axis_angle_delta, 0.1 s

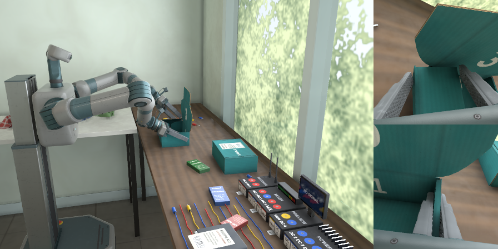R 718 -114 44, 87 -3 -49, -3 -100 0, 10. L 722 114 94, 63 -50 -60, -2 -78 63, 91. Base. Camera 387 -1771 655, 19 93 -30, 98 -20 -1

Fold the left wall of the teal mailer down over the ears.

right position: 0.0 0.4 -0.2; rotation: 0.39 -0.76 0.52 0.6; gripper: 0.9
left position: -0.1 -0.6 -1.1; rotation: 0.97 0.05 -0.23 1.3; gripper: 8.3
base: 0.0 0.0 0.0
